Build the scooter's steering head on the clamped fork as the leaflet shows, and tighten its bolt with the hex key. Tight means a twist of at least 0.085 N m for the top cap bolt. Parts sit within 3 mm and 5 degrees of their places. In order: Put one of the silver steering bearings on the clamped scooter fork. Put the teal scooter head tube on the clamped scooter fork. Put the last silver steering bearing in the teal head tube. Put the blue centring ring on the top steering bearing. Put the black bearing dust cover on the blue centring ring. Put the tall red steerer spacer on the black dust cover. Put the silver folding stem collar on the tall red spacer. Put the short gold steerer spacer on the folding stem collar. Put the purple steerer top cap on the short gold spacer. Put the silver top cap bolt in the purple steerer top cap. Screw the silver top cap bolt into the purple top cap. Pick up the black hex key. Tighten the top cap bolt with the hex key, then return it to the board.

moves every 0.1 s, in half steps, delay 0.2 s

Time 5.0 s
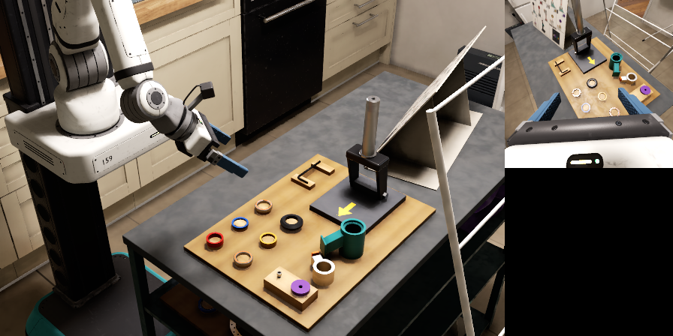C535 R490685522568570522529502404110e419569557

hold
hold
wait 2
R503510507500500502460
R507522514500500502460
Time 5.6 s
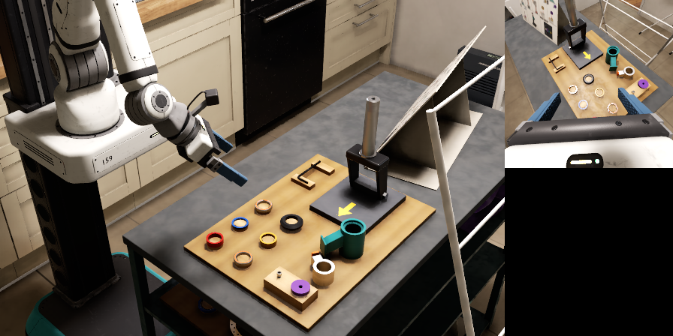C535 R490687521566573519526502403110e421569555

R515540526500498500460
R519556537498498500460
R523572548498498500463
R526580554498498502500
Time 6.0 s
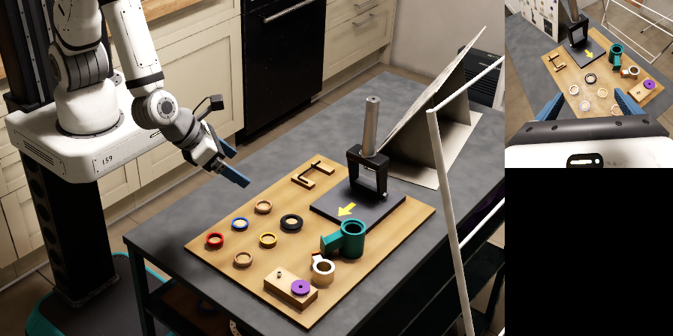C535 R492694525565573519526502404091e424571554

R527584555
R527584555498498502500
R524576550
R520564543498498500500
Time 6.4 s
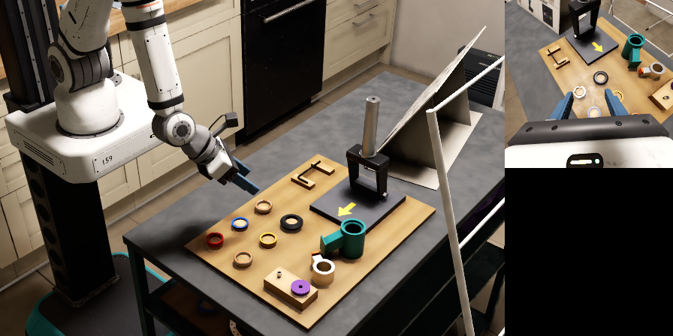C535 R498711536564574519528501404059e437578548

R514546531
R508528520500498500500
R504512509
hold
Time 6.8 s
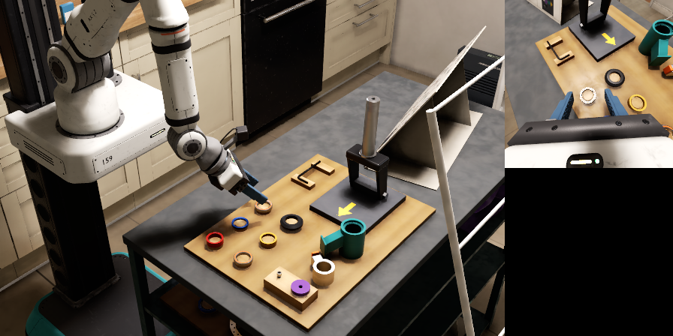C535 R502724544564575519529500404059e450588545

hold
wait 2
R502504500
R507512504
R511522504
